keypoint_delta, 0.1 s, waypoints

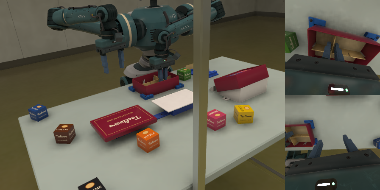R -139 304 941, 0 100 0, -74 0 -67, 66. L 61 434 1082, -1 100 0, -85 0 -52, 13. Base. Camera 469, -3 42 91, 100 8 0

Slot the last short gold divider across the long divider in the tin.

R500505501 L500494500500500500500500500 B499500500
